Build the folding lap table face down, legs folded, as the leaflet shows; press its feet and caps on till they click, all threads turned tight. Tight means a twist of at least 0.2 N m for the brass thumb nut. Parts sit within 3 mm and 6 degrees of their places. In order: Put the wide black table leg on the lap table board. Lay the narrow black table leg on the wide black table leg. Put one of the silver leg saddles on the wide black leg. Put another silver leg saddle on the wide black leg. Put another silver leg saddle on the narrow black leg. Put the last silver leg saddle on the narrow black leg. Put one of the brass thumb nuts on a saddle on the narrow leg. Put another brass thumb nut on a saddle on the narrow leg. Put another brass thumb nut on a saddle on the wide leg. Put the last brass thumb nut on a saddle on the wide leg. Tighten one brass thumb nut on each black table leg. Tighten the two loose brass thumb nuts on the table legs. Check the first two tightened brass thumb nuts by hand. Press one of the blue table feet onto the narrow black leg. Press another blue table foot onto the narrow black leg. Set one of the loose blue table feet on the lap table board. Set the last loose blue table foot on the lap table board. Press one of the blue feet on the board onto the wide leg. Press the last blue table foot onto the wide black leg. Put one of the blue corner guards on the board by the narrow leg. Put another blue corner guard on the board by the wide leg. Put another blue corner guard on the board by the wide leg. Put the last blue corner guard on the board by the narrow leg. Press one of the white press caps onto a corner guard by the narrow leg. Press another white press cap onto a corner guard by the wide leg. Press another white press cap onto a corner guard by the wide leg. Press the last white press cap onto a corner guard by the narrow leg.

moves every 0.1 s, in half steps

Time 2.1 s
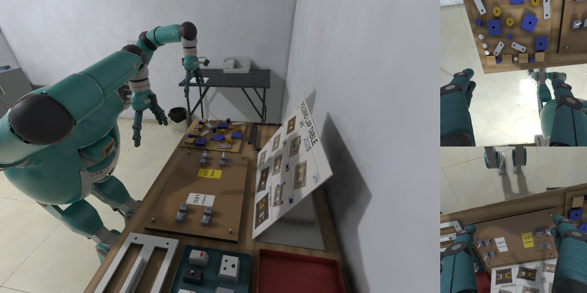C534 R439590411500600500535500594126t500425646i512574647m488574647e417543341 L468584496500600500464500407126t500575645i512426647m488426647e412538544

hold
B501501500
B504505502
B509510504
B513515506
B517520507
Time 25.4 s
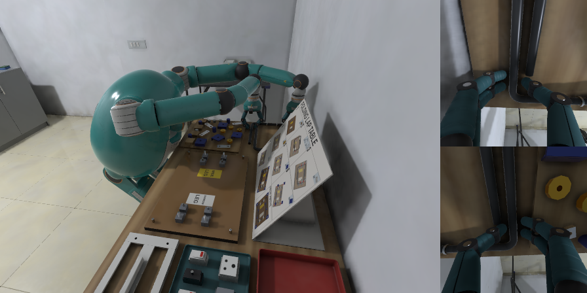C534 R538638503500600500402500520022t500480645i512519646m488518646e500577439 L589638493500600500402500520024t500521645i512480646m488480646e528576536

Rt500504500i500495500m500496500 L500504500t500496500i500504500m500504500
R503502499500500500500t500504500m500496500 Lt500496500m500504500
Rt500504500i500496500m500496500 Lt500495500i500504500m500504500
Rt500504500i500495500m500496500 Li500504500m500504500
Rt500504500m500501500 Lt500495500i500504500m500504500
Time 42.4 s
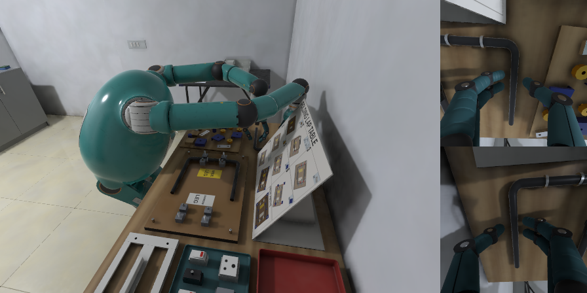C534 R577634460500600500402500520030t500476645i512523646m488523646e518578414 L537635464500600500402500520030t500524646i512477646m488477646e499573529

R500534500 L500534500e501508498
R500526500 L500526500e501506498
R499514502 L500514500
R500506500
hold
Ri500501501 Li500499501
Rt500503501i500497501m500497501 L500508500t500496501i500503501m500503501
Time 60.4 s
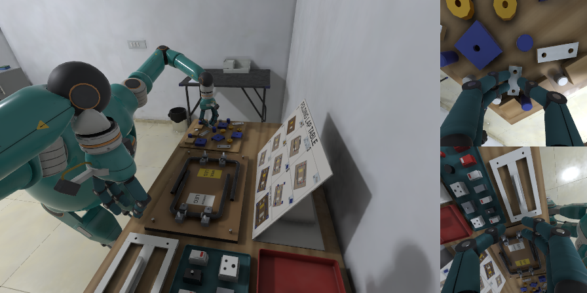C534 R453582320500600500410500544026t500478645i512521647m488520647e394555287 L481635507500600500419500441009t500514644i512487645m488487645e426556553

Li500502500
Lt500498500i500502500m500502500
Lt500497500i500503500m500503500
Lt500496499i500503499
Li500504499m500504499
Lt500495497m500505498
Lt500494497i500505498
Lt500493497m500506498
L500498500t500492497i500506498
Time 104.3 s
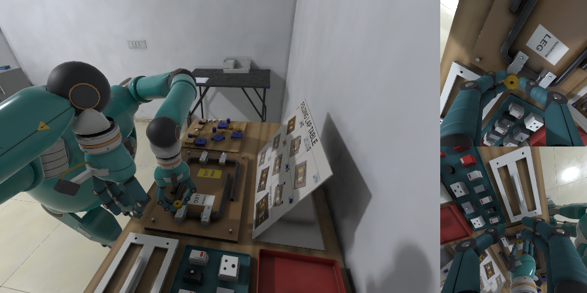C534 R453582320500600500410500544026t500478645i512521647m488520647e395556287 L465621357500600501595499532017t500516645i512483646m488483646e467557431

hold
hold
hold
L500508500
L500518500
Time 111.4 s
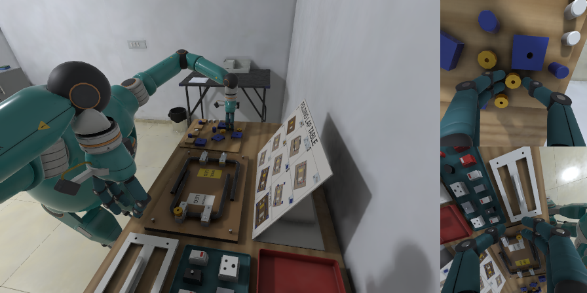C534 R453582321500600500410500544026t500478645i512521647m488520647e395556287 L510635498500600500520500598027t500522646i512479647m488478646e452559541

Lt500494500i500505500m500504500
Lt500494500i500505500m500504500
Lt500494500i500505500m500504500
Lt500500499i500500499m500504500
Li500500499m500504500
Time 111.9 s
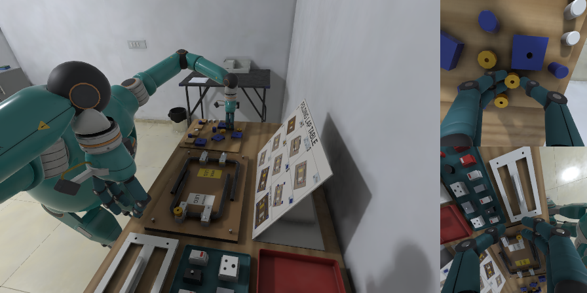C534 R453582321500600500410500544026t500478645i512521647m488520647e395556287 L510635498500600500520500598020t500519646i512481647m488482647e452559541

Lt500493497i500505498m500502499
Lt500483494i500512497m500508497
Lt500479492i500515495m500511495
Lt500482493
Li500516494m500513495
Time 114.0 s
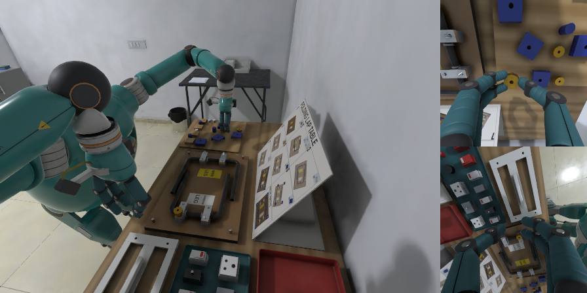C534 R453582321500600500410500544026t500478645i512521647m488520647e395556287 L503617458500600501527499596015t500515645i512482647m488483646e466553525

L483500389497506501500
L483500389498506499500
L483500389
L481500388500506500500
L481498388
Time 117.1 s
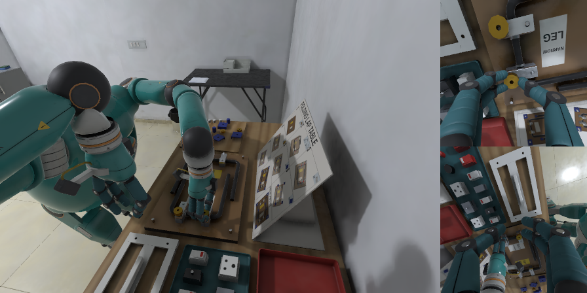C534 R453582321500600500410500544026t500478645i512521647m488520647e395556287 L485625353500600500544500590015t500515645i512482647m488484646e464564425

L500504500
L500510500
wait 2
Lt500484493i500515495m500513495
L500500500t500494498i500505499m500505499
Lt500501500i500499500m500499500
Lt500502500i500498500m500498500
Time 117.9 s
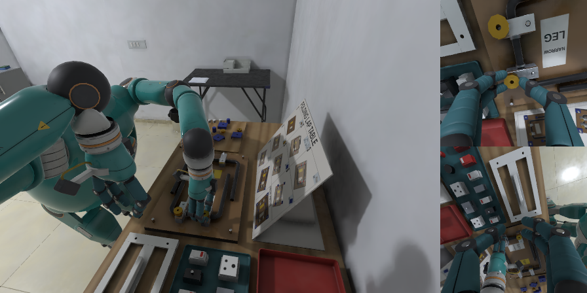C534 R453582321500600500410500544026t500478645i512521647m488520647e395556287 L484626353500600500544500590018t500517646i512481647m488482646e464564425

Lt500503500i500497500m500497500
Lt500504500i500496500m500496500
Lt500507500i500495500m500494500
Lt500505500
Li500499500m500498501
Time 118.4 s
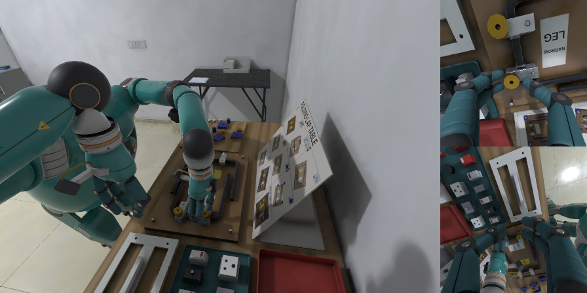C534 R453582321500600500410500544026t500478645i512521647m488520647e395556287 L485626353500600500544500590031t500524646i512476647m488476646e464564425

L501486503t500503500i500499500m500498501
L503464508500502500500i500499500
L508454530500510500500m500499500
L516460562500518500500
L525474590500524500500
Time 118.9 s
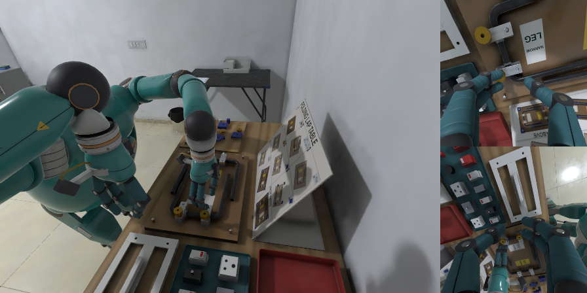C534 R453582320500600500410500544026t500478645i512521647m488520647e395556287 L487618362501600500552500585034t500526646i512475647m488475647e469558432

L529490605500528500500
L528498607499530502500
L528500607499530502500
L527500609502530501500
L529500610502530501500
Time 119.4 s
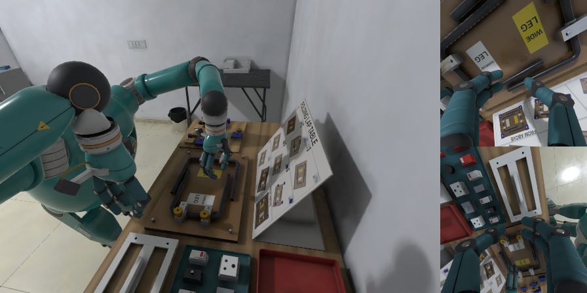C534 R453582321500600500410500544026t500478645i512521647m488520647e395556287 L495617391500600499574500567035t500526646i512475647m488475647e481554462

L529500610502530501500
L527502609502528501500e503498598
L527500609502528501500e496496595
L527500609502530501500e490498594
L529500610502530501500
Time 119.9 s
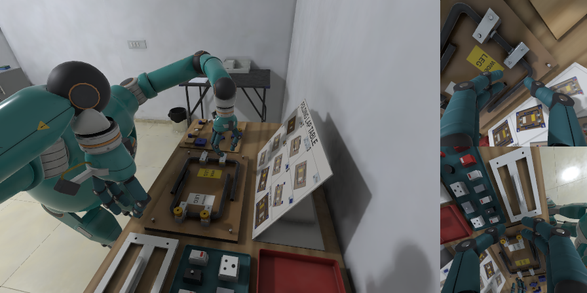C534 R453582320500600500410500544026t500478645i512521647m488520647e394556287 L502617421500600500590500545035t500526646i512475647m488475647e481553490

L527500609500530500500
L527500609500530500500
L527500609502530501500
L528500607502528501500
L527500609500530500500
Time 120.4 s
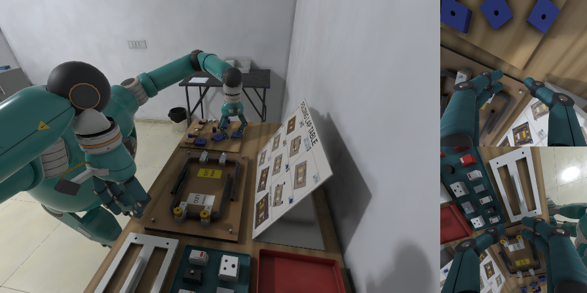C534 R453582320500600500410500544026t500478645i512521647m488520647e394556287 L510617450500600500598500519035t500526646i512475647m488475647e474556513

L527500609500530500500
L527500609502530501500e463504556
L529502610502530501500e461500552
L527500609500530500500
L524510601500528500500
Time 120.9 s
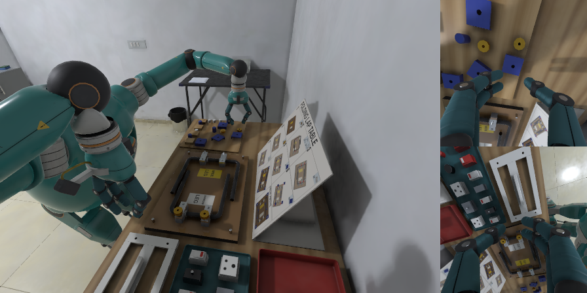C534 R453582321500600500410500544026t500478645i512521647m488520647e394556287 L518617479500600499600500491035t500526646i512475647m488475647e464558529

L521526589500524500500
L516536562501516498500
L508540530501508498500
L503530508
L502514501
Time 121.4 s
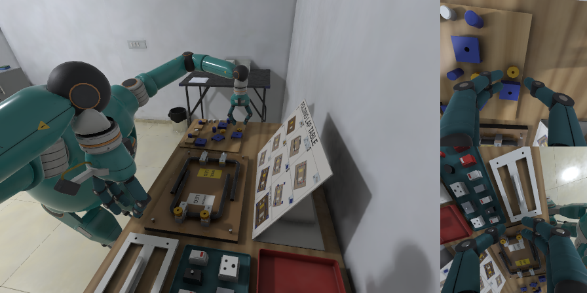C534 R453582320500600500410500544026t500478645i512521647m488520647e394556287 L521626490500600499598500481035t500526646i512475647m488475647e460561535

hold
hold
hold
L500512500
L499526502502500501500
L501534503
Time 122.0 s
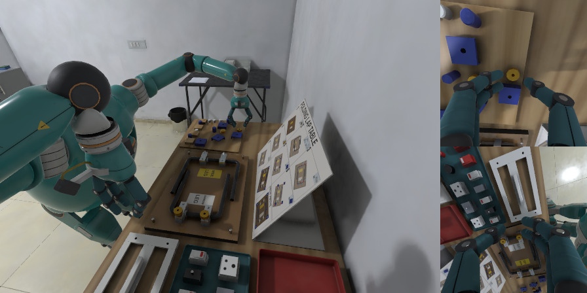C534 R453582321500600500410500544026t500478645i512521647m488520647e394556287 L521629491500600500598500481035t500526646i512475647m488475647e461562534

L502534501
L500530500
L500524500
hold
L500504500
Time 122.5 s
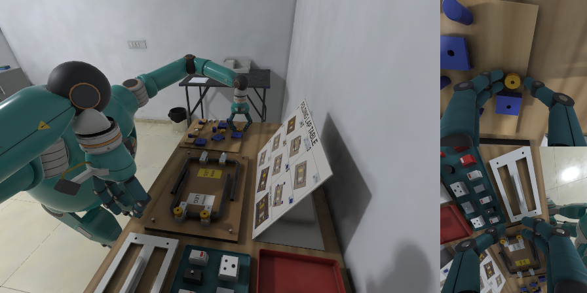C534 R453582321500600500410500544026t500478645i512521647m488520647e395556287 L521635491500600500598500481035t500526646i512475647m488475647e462564534

L500500500
hold
Lt500495500i500505500m500505500
Lt500494500
Li500506500m500505500
Lt500494500i500506500m500505500
Lt500494500i500506500m500505500
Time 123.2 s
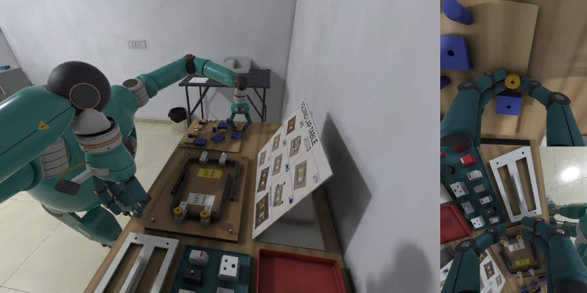C534 R453582321500600500410500544026t500478645i512521647m488520647e394556287 L521635491500600500598500481023t500520646i512481647m488480647e461564534

Lt500494500i500506500m500505500
Lt500499500i500501500m500502500
Lt500491496i500507497m500507497
Lt500482491i500514494m500513494
Lt500476488i500519492m500518492
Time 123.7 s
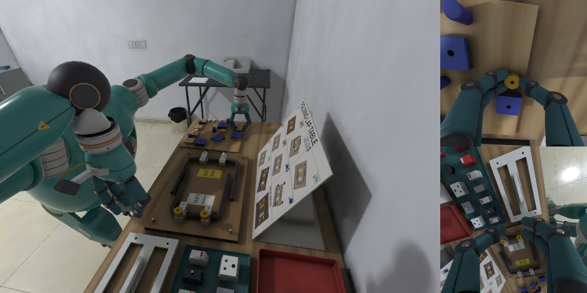C534 R453582321500600500410500544026t500478645i512521647m488520647e394556287 L521635491500600500598500481016t500516645i512484647m488483646e461564534

hold
hold
L500478500m500518493
L498456499
L496436494
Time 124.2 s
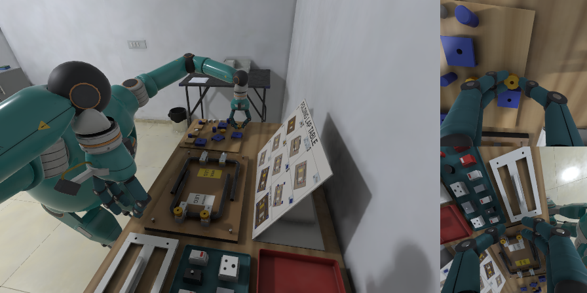C534 R453582321500600500410500544026t500478645i512521647m488520647e395556287 L521629491500600500598500481015t500516645i512484646m488483646e461563535

L491430485e495474496
L477438463e496472494
L460454442
L449474424
L442492414
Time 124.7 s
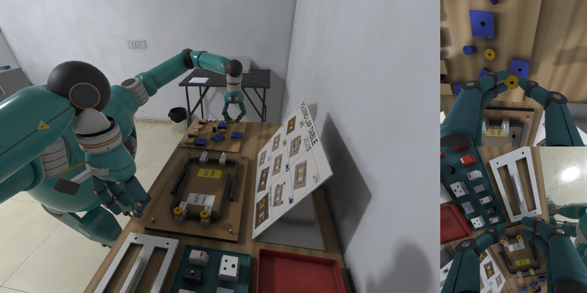C534 R453582321500600500410500544026t500478645i512521647m488520647e395556287 L511617477500600501598500481015t500516645i512484646m488484646e461558533

L441500412
L441500412
L440500411e525486465
L440500411
L440500411
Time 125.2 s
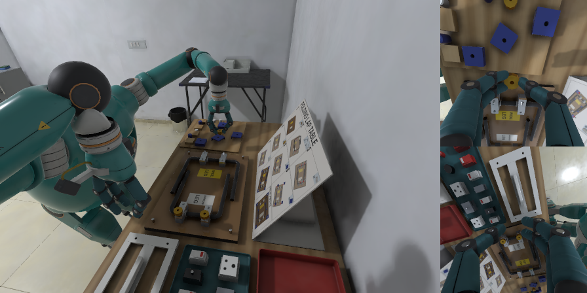C534 R453582321500600500410500544026t500478645i512521647m488520647e395556287 L494617453500600501598500481015t500516645i512484646m488484646e467555524

L441500412
L443504417
L451510425
L466520449
L481524474
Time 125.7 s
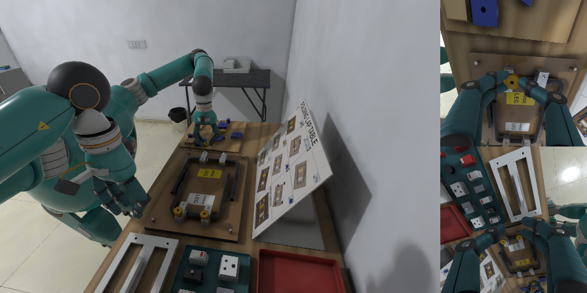C534 R453582320500600500410500544026t500478645i512521647m488520647e395556287 L482620435500600501598500481015t500516645i512484646m488484646e476555510

L493518492
L499506497
hold
hold
L496508500
L491516500e500500500
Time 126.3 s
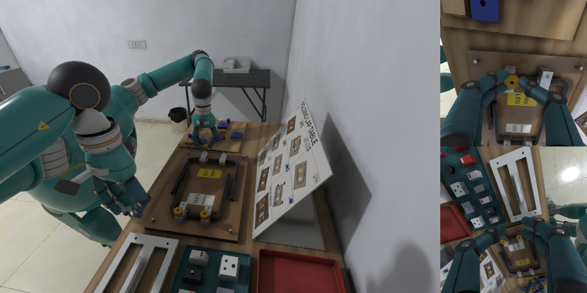C534 R453582321500600500410500544026t500478645i512521647m488520647e395556287 L481622434499600500598501481015t500516645i512484646m488484646e476556509

L494518499e501500498
L498512499
hold
L499506502
hold
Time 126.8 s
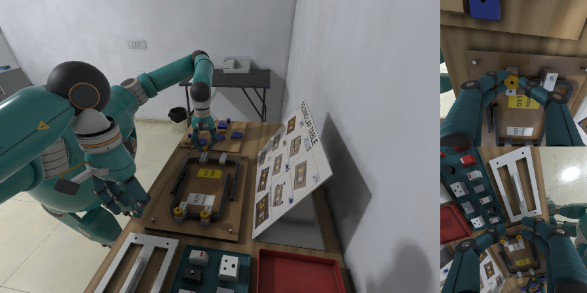C534 R453582321500600500410500544026t500478645i512521647m488520647e395556287 L480624434500600500598500481015t500516645i512484646m488484646e476556508

hold
L501504503
L500504504
L503504503
L504504502
